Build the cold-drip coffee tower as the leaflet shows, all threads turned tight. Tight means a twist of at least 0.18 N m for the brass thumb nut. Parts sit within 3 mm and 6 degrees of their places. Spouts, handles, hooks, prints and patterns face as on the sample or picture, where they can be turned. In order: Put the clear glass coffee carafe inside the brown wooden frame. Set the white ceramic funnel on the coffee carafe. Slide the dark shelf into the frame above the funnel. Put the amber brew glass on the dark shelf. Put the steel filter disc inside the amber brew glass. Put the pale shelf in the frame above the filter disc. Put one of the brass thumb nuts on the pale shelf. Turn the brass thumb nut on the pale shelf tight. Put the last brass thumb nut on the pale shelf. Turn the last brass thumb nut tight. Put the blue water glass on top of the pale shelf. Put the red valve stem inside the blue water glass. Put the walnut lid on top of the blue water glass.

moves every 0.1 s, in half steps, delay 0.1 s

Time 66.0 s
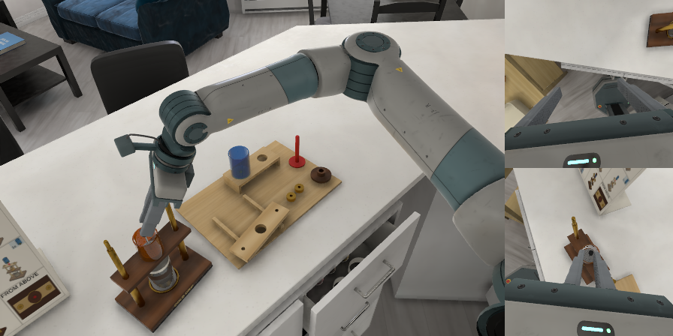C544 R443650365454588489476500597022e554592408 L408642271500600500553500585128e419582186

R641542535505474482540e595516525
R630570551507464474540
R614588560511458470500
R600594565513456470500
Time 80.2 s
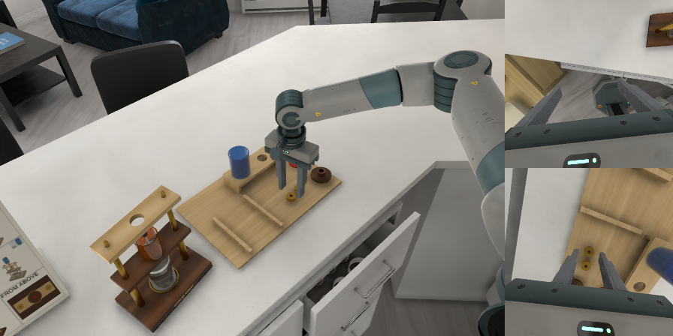C544 R514697427500600500418500558046e596609413 L409642271500600500553500585128e419582186

hold
R502514498e490500502
R502530498e486502502
R502540498e484506501
R502538498e484510501
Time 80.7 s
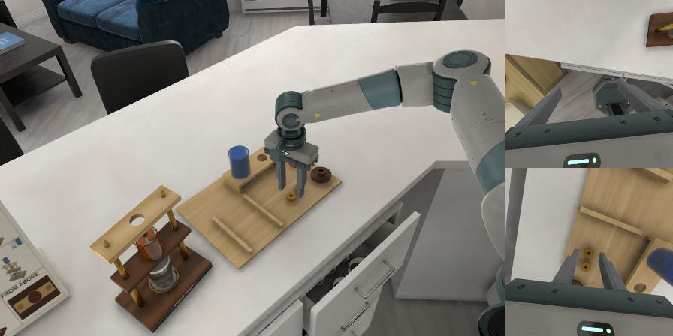C544 R514700427500600500418500558046e595609414 L409642271500600500553500585128e419583186

R500528498e492512500
hold
R500506496
hold
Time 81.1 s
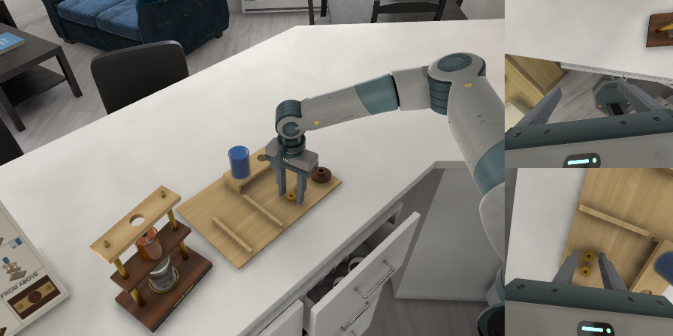C544 R514704427500600500418500558046e595610414 L409642271500600500553500585128e419582186

hold
hold
R500498498500500500470
hold
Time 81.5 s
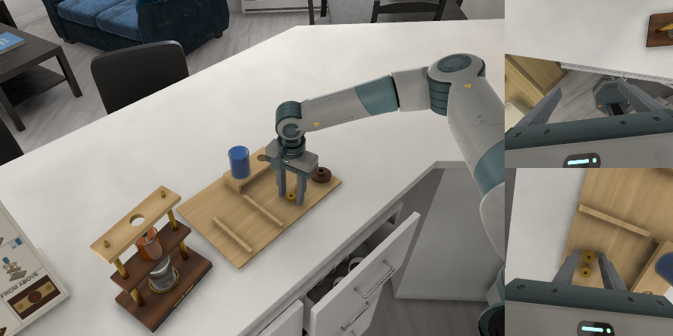C544 R514705427500600500418500558045e594611414 L409642271500600500553500585128e419582186

hold
hold
R500486496
R498468496502498500500
R486438488502490502500
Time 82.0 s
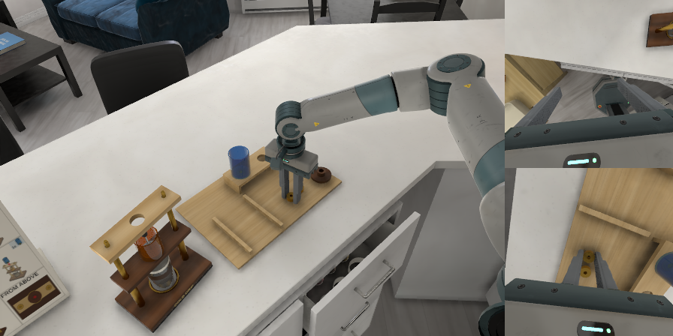C544 R514705427500600500418501558026e594611414 L409642271500600500553500585128e419582186

R471408477500478500500
R453388464500466500500
R438380454500456500500
R430384448500450500500e434456502
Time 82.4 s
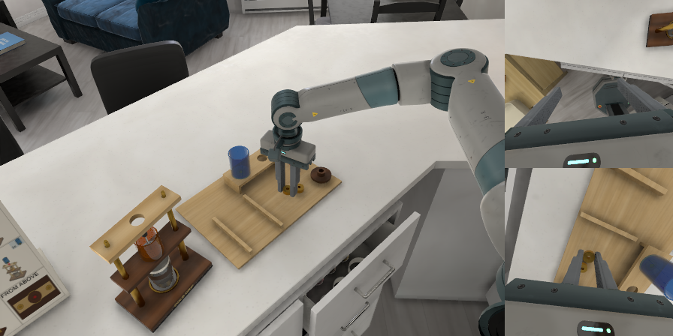C544 R511694424500600500414500551026e594607414 L409642271500600500553500585128e419582186

R428390445500448498500e428454500
R426394445500446500500e422454497
R426398445500446500500e422452493
R426400445500446500500e420456491
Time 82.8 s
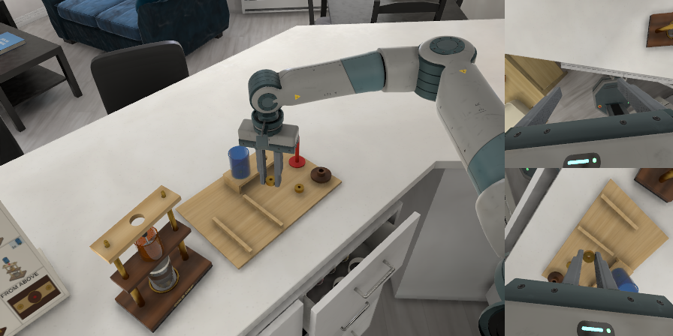C544 R499676417500600500403500526026e585601414 L409642271500600500553500585128e418582186

R426404445500446500500e420458489
R424406443500448500500e414456485
R420408441500446500500
R414410439500446500500
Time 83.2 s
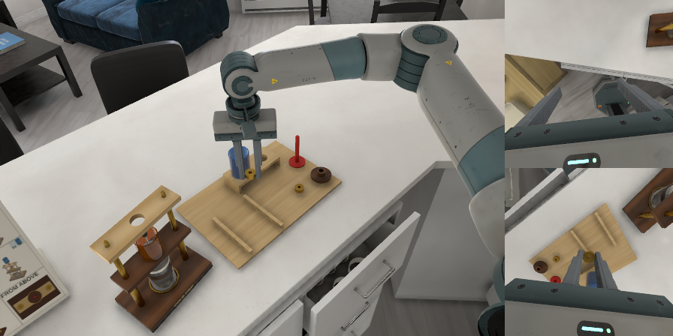C544 R488662409500600500400500497026e573594412 L409642271500600500553500585128e419582186

R408410435500446500500
R402414431500448500500
R395420424500450500500
R391432420500456500500
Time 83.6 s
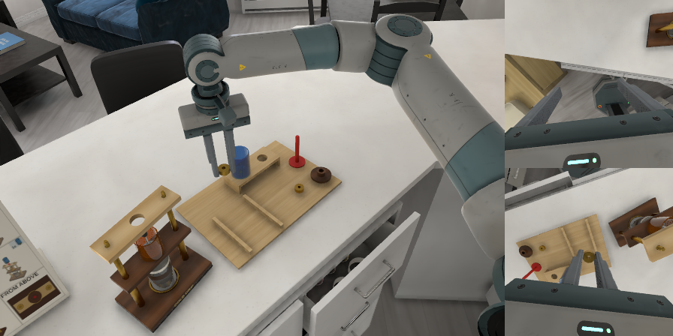C544 R474648399500600500405500469026e558587408 L409642271500600500553500585128e419582186

R387446418500462502500
R395462422500470502500e382474440
R410478433500480502500
R432490450
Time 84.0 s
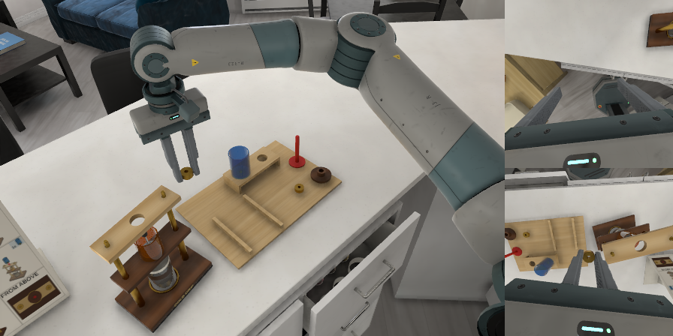C544 R456639387501600500414500449026e540582401 L409642271500600500553500585128e419582186

R455496466
R475498479500498502500
hold
hold
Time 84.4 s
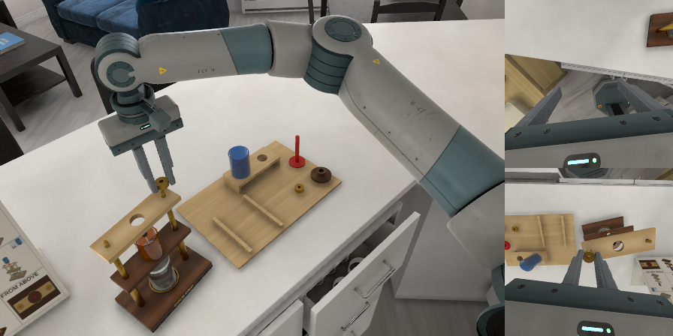C544 R447638380500600500417500445026e531580395 L408642271500600500553500585128e419582186

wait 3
R502500500
R504500502
hold
hold
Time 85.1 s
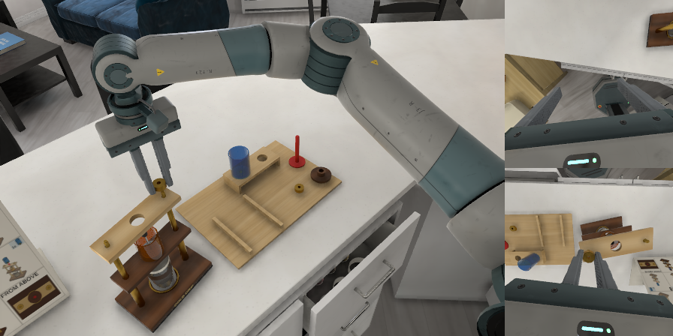C544 R446638380500600500417500444026e530580395 L409642271500600500553500585128e419582186

hold
hold
R504504498
R504508498
R504514498
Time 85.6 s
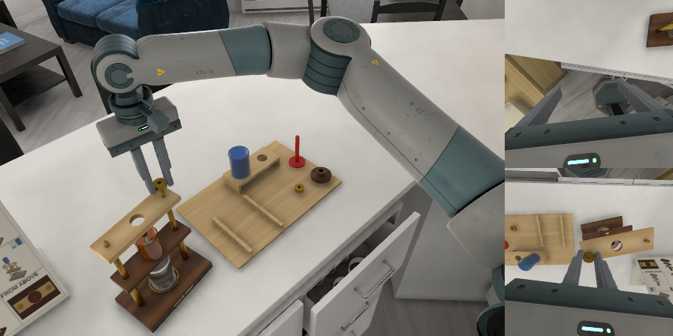C544 R446638380500600500417500444026e531581395 L409642271500600500553500585128e419582186

R504518498
R504520500
R504520500
R502516500
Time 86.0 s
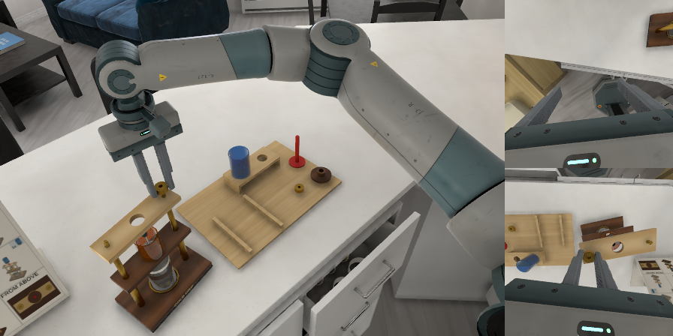C544 R447642380500600500417500444026e531582396 L409642271500600500553500585128e419582186

R502512498
R502508498
hold
R502502498500500500500
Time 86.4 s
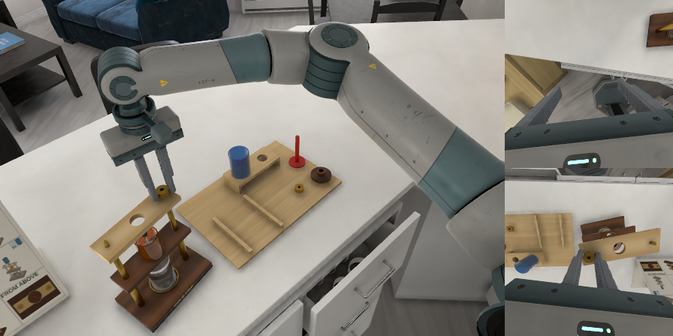C544 R447643380500600500417500444026e531583396 L409642271500600500553500585128e419582186

hold
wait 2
R504502498500542500500
R504502498500584500500
R504502500500620500500
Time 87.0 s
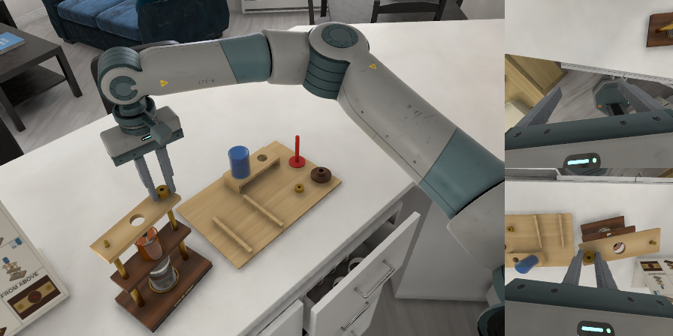C544 R447643380500600500412500452026e531583396 L409642271500600500553500585128e419582186

R504502500500636500500
R504502500500642500500e496486494
R504502500500644500500
R504502500500646500500
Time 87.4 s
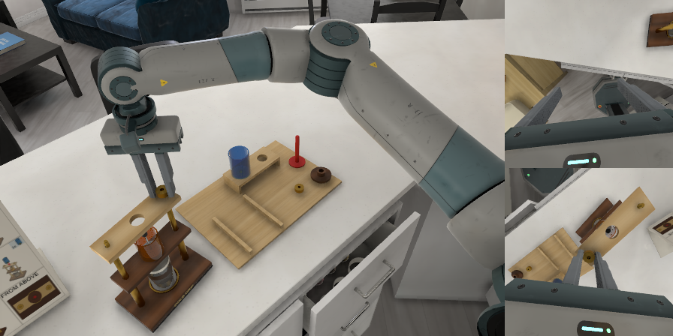C544 R446643380500600500400500510026e531582395 L409642271500600500553500585128e419582186

R504502500500646500500
R504502500500646500500
R504502500500646500500e492480490
R504502500500646500500
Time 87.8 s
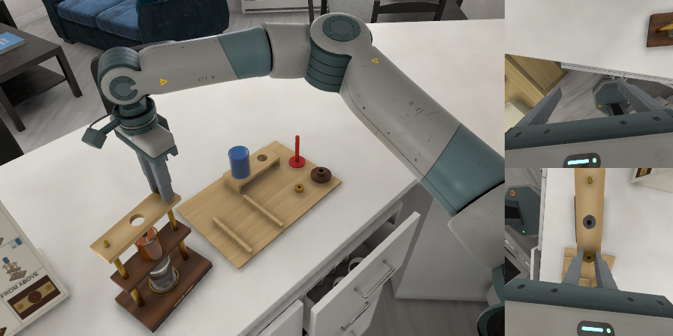C544 R446643380500600500443500582026e531578395 L409642271500600500553500585128e419582186

R504502500500646500500
R504502500500644500500
R504502500500644500500
R504502500500644500500
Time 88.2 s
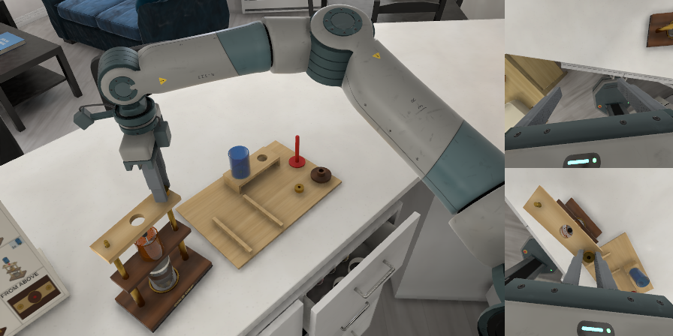C544 R446643381500600500515500599026e531575393 L409642270500600500553500585128e419582186

R504502498500646500500e494480488
R504502498500646500500
R504502498500646500500
R504502498500646500500
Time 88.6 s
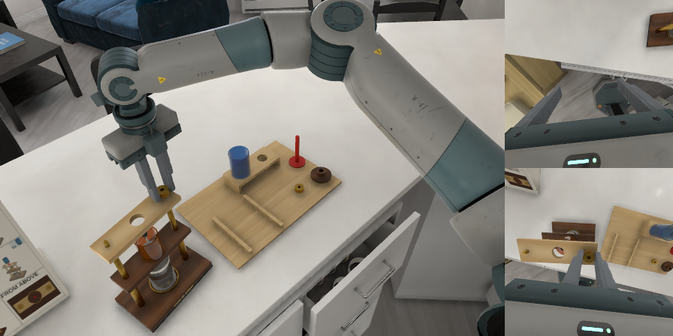C544 R446644381500600500573500568026e532572392 L409642271500600500553500585128e419582186

R504500498500646500500
R504500498500646500500e493476484
R504500498500644500500
R504500498500644500500
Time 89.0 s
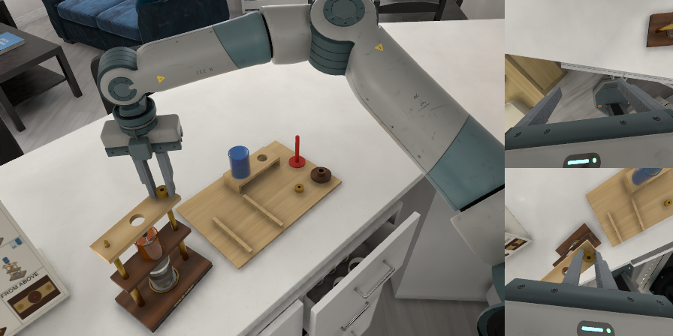C544 R446644381500600500599500488026e531567390 L409642271500600500553500585128e419582186

R504500498500636500500
R504500498500602500500
R504500498500560500510
R504500498500526500508
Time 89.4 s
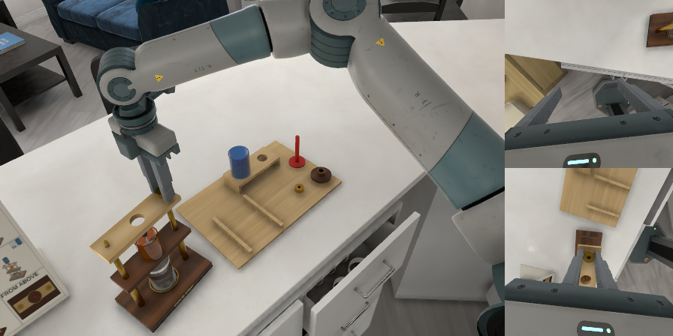C544 R447644381500600500574500432026e531564389 L409642271500600500553500585128e419582186

R502500500500502500500
R502498500500458500500
R502498500500410500500
R504498500500374500500e496528512
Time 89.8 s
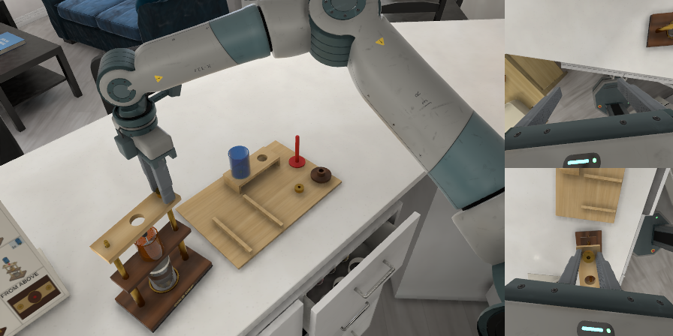C544 R447644380500600500569500428034e531564388 L409642271500600500553500585128e419582186

R502498500500356502500
R504498500500350500500
R502498500500346500500
R504498500500346500500
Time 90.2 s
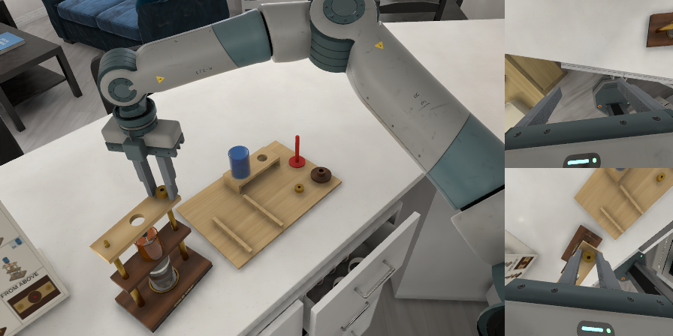C544 R447644380500600500600500499034e531569391 L409642271500600500553500585128e419582186

R502500500500346500500e494528508
R504498500500346500500
R502498498500346500500
R504498498500346500500
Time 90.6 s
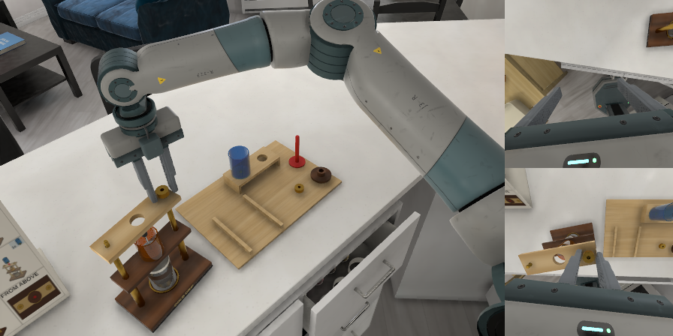C544 R447644381500600500569500573034e531573393 L409642271500600500553500585128e419582186

R502498500500346500500
R502500500498346500500
R502498500500346500500e492524504
R502498498500346500500
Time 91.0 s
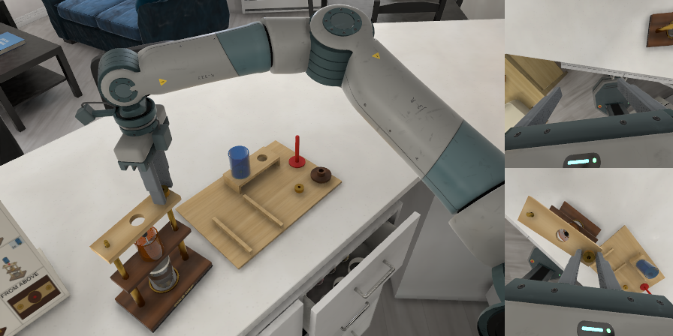C544 R447644381500600500494500600034e531577394 L409642271500600500553500585128e419582186

R504498498500346500500
R504498498500346500500
R504498500500346500500e492520502
R504500500500346500500
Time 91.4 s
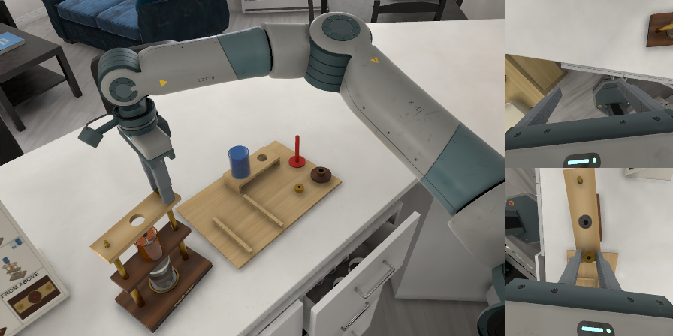C544 R447644380500600500423500564034e531580395 L409642271500600500553500585128e419582186

R504498500500346500500
R504498500500346500500
R502498500500346500500
R502500500500346500500e488516498
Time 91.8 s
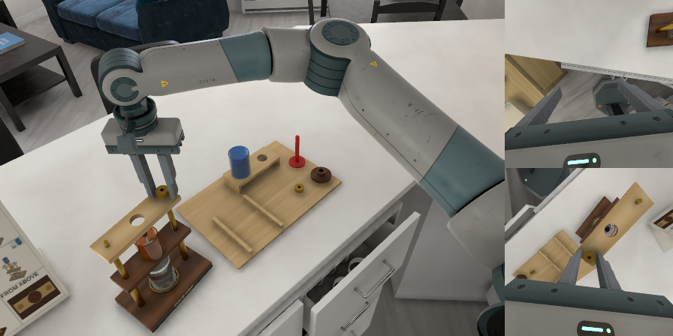C544 R447644381500600500401500487034e531583396 L409642271500600500553500585128e419582186

R502498498500352500500
R502498498500390500500
hold
hold
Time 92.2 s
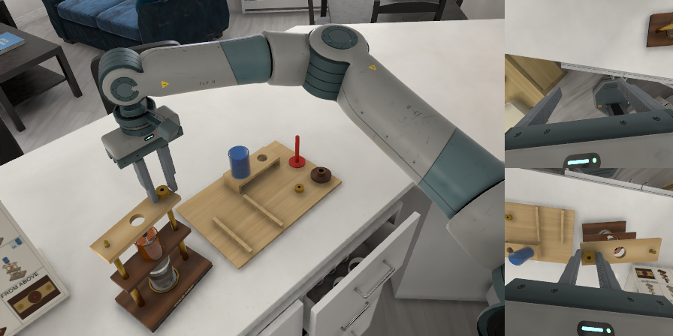C544 R447644380500600500434500425034e531584396 L409642271500600500553500585128e419582186

R504498500500490500482
hold
hold
hold
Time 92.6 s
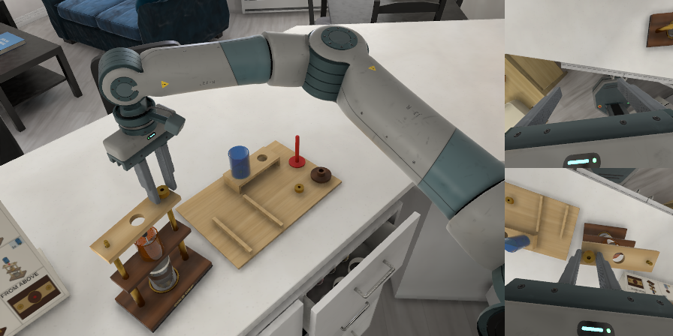C544 R447644381500600500440500420034e531585396 L409642271500600500553500585128e419582186

hold
hold
R502498500500508500500
R502500500500546500500
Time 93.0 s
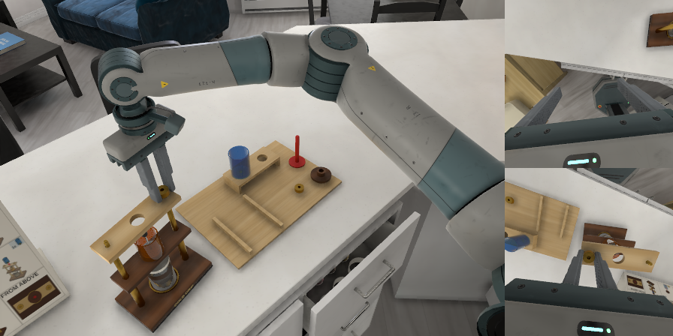C544 R447644380500600500440500420025e531585396 L408642271500600500553500585128e419582186

R502500500500590500500
R504500500500626500500
R504500500500644500500e496486494
R504500500500652500500
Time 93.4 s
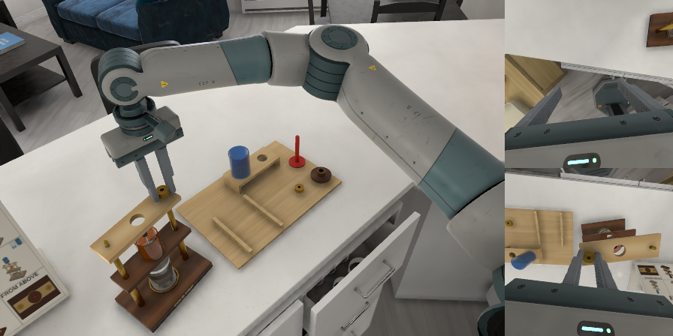C544 R447644380500600500416500446025e531584396 L409642271500600500553500585128e419582186

R504500500500654500500
R504500500500654500500
R504500500500654500500
R504500500500654500500e494482492
